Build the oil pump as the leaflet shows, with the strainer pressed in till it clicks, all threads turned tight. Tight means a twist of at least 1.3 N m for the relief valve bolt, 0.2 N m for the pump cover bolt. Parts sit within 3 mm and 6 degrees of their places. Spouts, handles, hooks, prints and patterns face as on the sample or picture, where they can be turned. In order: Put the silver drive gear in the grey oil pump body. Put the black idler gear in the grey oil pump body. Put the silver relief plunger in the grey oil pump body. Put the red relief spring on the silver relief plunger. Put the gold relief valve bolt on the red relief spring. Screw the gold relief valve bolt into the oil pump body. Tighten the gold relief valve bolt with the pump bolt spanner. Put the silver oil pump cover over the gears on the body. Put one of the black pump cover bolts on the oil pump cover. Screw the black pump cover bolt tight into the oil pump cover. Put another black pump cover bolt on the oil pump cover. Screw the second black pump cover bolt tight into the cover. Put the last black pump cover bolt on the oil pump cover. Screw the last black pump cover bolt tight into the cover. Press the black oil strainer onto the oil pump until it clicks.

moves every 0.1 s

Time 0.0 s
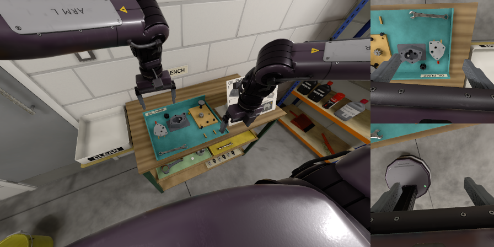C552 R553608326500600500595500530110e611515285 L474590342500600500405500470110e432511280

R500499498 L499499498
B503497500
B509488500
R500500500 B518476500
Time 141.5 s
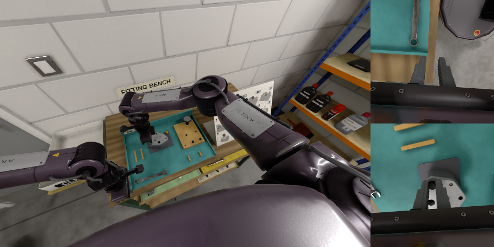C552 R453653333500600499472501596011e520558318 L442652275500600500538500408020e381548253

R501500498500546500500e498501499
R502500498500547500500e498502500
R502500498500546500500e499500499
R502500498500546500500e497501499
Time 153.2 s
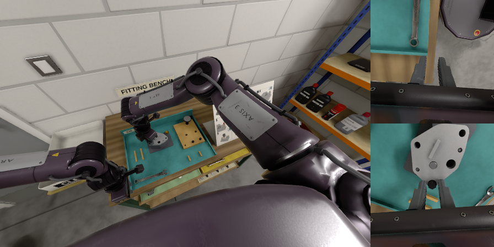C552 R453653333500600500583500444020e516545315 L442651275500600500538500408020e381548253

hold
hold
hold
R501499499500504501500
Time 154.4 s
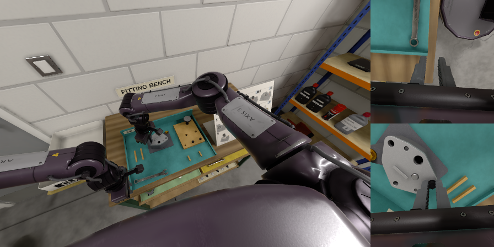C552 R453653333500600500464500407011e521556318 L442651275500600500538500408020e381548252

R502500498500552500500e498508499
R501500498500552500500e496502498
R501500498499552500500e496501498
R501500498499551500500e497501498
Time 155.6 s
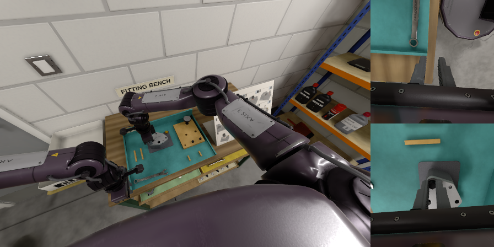C552 R453653333500600500465500594011e520558318 L442651275500600500538500408020e381548252

R500500498500552501500e500501499
R500500498499552501500e499501499
R500500498499552501500e499501499
R500500499500552501500e497503500
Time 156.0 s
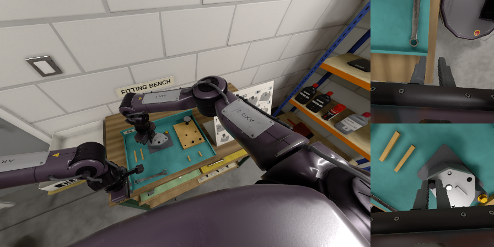C552 R453654333500600500543500590011e520558318 L442652275500600500538500408020e381548253

R500500499500552501500
R500500499500548501510
R500500499500530501509
hold
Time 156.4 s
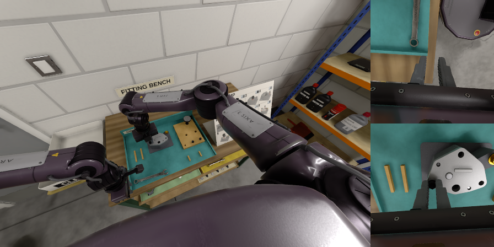C552 R453653333500600500588500547011e521561318 L442651275500600500538500408020e381548252

hold
R502499500500500500500
hold
hold
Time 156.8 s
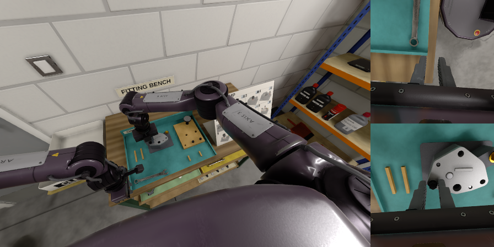C552 R453654333500600500590500544020e521562318 L442651275500600500538500408020e381548253

hold
R501499499
hold
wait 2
R502499499500477500500e495493499
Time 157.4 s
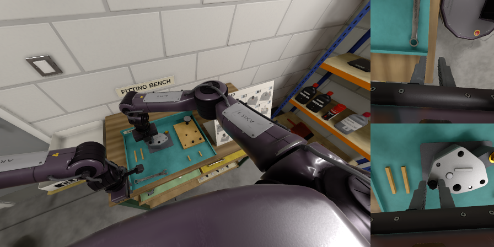C552 R453654333500600500590500544020e521562318 L442651275500600500538500408020e381548253

R502499499500455500500
R501499499500449501500
R501499499500448501500e494486499
R502499499500448500500
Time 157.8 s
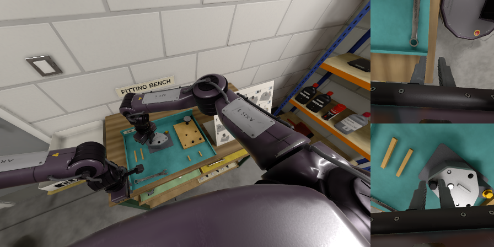C552 R453654333499600500537501593020e520556318 L442651275500600500538500408020e381548253

R502499499501448500500
R501499499500448500500
R501499500500448500500
R501499499500448501500
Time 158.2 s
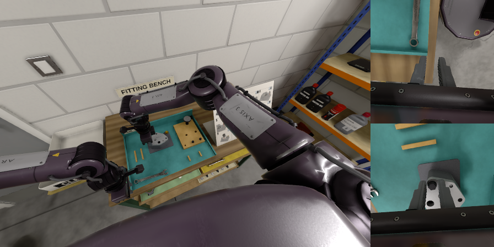C552 R453654333500600500458500591020e518550317 L442652275500600500538500408020e381548253

R502499498500448501500e497493498
R502499499501448500500e497498499
R501499500501448500500e497501499
R501499500500448500500e498504500
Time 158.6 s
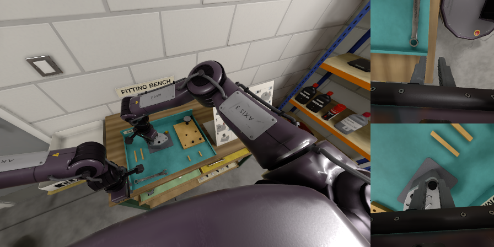C552 R453654333500600500409500542020e517548316 L442651275500600500538500408020e381548253

R501499499500448500500e498503500
R501499499500449501500e499500500
R502500499500449501500e499500499
R502499499500448500500e498502500
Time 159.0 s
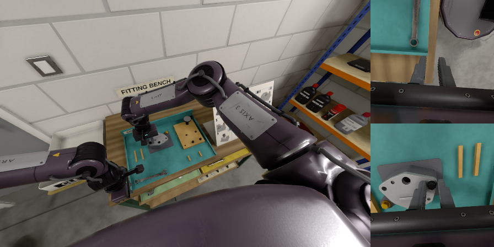C552 R453654333500600500407499464020e517548316 L442652275500600500538500408020e381548253

R501499499501447500500e498502500
R501499499501448500500e498501500
R501499499500448500500e498503500
R501499499500448500500e498501500
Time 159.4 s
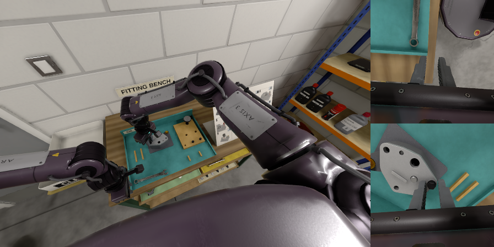C552 R453654333500600500461500408020e517548316 L442651275500600500538500408020e381548253

R502500500500448500500e497499499
R502499499500448500500e498501499
R501499499500448500500e498502500
R501499499500448500500e498504499
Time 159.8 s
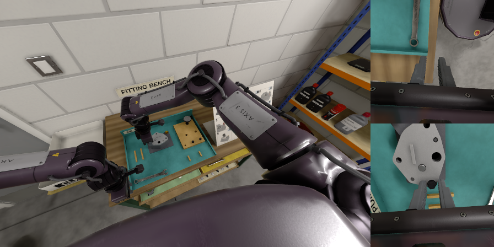C552 R453654333500600500540500408020e517548316 L442651275500600500538500408020e381548253

R501499500500452500500
R502499500500470500500
R502499499
hold
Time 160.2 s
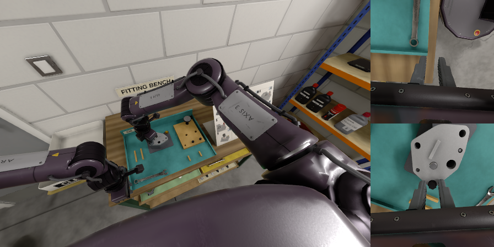C552 R453654333500600500583500444020e516546316 L442651275500600500538500408020e381548253

R501500499500500501480
hold
hold
hold
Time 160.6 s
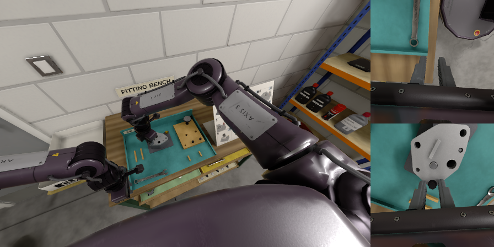C552 R453654333499600500583501444020e517546316 L442651275500600500538500408020e381548253

hold
hold
R502499499500504500500
R501499499500523500500
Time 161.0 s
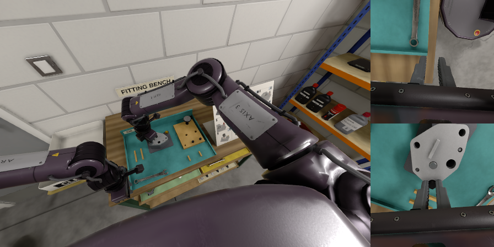C552 R453654333499600500582500442011e517546316 L442651275500600500538500408020e381548253

R501499499500542500500
R502499499500550500500
R502499499499552500500
R502499499499552500500
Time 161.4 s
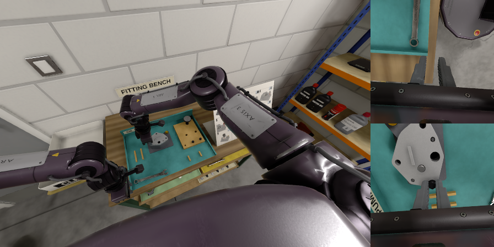C552 R453654333499600500523500403011e519552317 L442651275500600500538500408020e381548252

R502499499499552500500
R502499498499552500500
R502499498499552500500e499510499
R502499498499552500500
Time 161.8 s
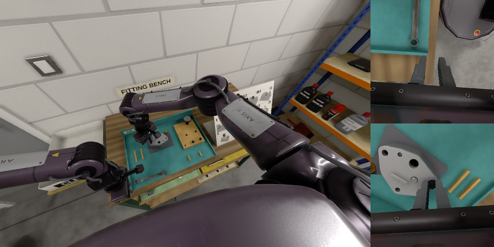C552 R453654333500600500455500411011e521558318 L442651274500600500538500408020e381548252

R502499498499552500500e496503499
R502499498499552500500e497496498
R501499498499552500500
R501499497499552500500e498503498
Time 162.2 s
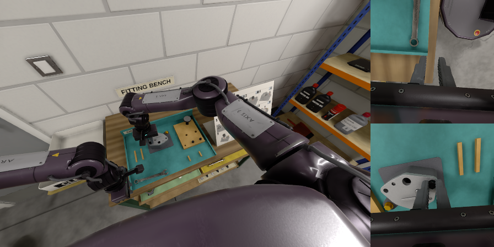C552 R453654333500600500402500481011e521559318 L442651275500600500538500408020e381548252

R501499497500552501500e496498500
R501499497499552500500e499500498
R501499497499551500500e498502498
R501499498500551501500e497500500
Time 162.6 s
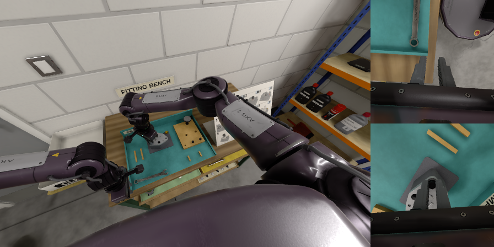C552 R453654333500600500418500557011e521559318 L442651274500600500538500408020e381548252

R500499498500552501500e498502499
R500499498500552500500e499503497
R500499498500552501500e498500499
R500499498500552501500e497500500
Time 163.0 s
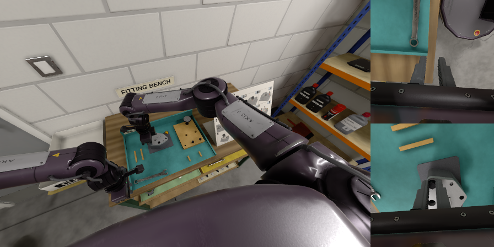C552 R453654333500600500485500599011e521559318 L442652274500600500538500408020e381548252

R500499498500552500500e498501498
R500499498500552501500e497500500
R500499499500552501500e499500499
R500499499500552500500e497503498
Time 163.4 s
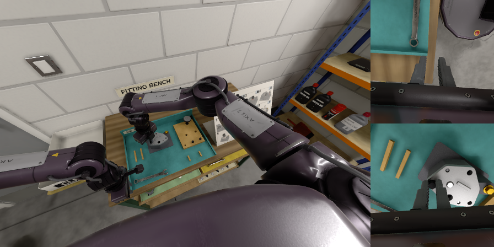C552 R453654333500600500552500585011e520558318 L442651275500600500538500408020e381547252

R500499499500549501510
R500499499500530501509
hold
hold
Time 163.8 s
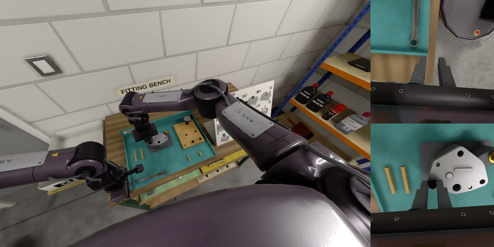C552 R453654333500600500590500544014e521560318 L442651275500600500538500408020e381548252

hold
R502500500500500500500
hold
R502499499
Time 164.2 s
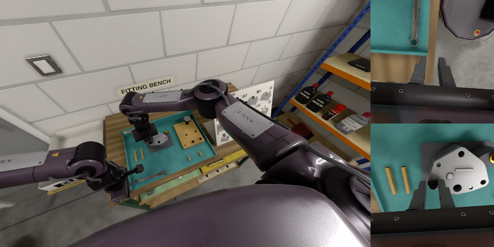C552 R453654333500600500590500544020e521561318 L442651275500600500538500408020e381548252

hold
hold
hold
R502499500500478500500e497493498
R502499500500455500500
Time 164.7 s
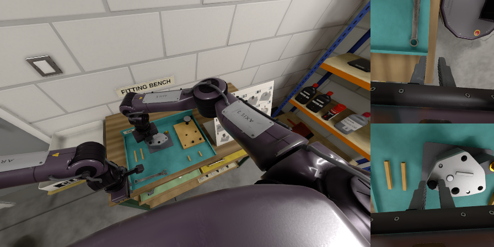C552 R453654333500600500577500564020e521560318 L442652275500600500538500408020e381548252

R501499499500448500500
R501500498500448501500e494487499
R501499498500448501500
R502498499501448500500
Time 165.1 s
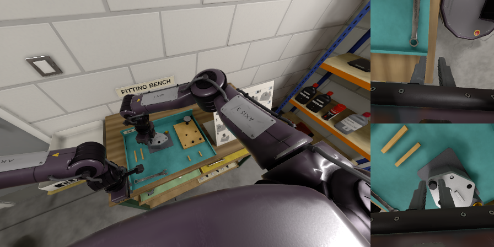C552 R453654333500600500507500600020e519553317 L442651275500600500538500408020e381548253

R501499499501448500500
R501499500500448500500
R501499499500448500500e494493497
R502499499500448501500e499498499
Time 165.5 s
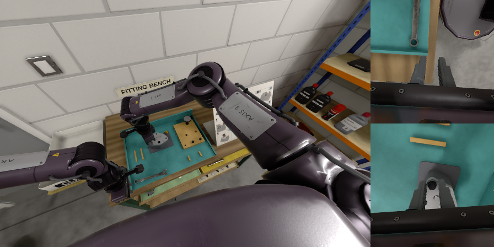C552 R453654333500600500433500574020e517549316 L442651275500600500538500408020e381548253

R502500499500448500500e498502500
R502499500500448500500e497501499
R501499499500448500500e496500498
R501499499501448501500e500502500
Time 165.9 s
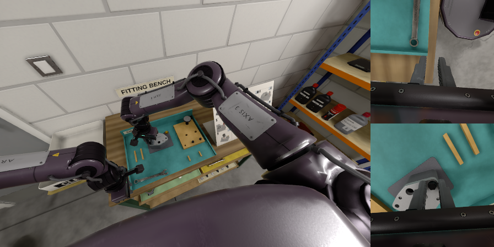C552 R453654333500600499401500513020e517548316 L442651275500600500538500408020e381548253

R501499499500448501500e500502501
R502499499500448500500e498502499
R501499500500448500500e496501498
R501499500500448500500e497502500
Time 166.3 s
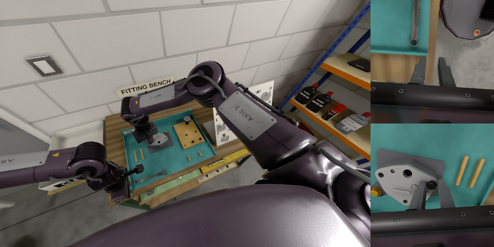C552 R453654333500600499429500430020e517548316 L442651275500600500538500408020e381548253

R501499499501448501500e500502500
R501499499500448501500e499500500
R502500499500448500500e497501498
R502499499500448500500e498503499
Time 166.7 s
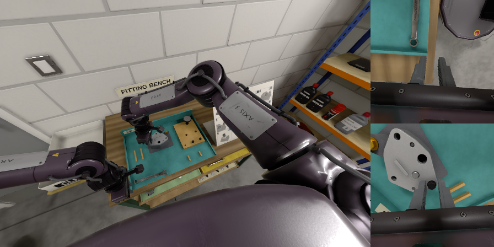C552 R453654333500600500491500400020e517548316 L442651275500600500538500408020e381548253

R501498499500448500500e498502500
R501500499500448500500e497501500
R501500499500448501500e498500499
R501499500500452501500e499501500
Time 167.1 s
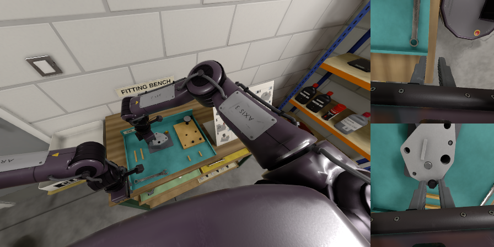C552 R453654333500600499565500424020e517548316 L442651275500600500538500408020e381548253

R502499499501470500500
R502499499
R502499499500499500500
R502499499500500500480
hold
